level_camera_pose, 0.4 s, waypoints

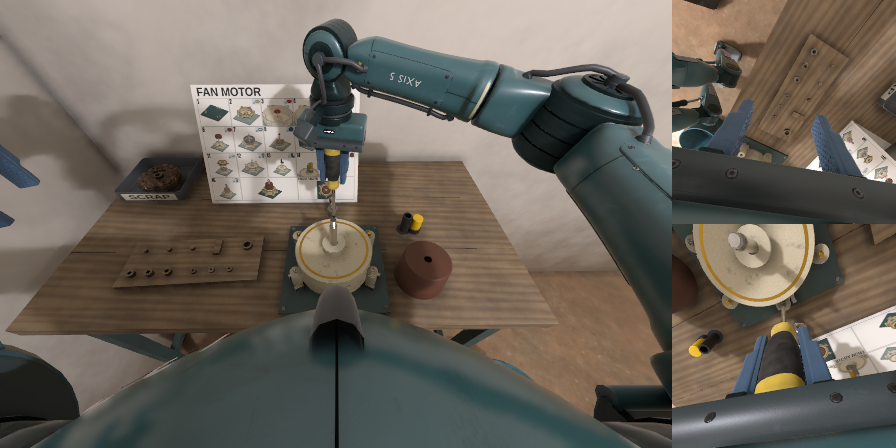R -5 304 383, 1 100 -1, -98 1 21, 29. L -389 194 206, 0 100 1, -33 -1 94, 62. Base. Head 0 50. Camera 492, 0 77 64, 100 0 0
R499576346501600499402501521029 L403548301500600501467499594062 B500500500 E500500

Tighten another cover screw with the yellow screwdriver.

R499576345500600500461500592000 L403549301
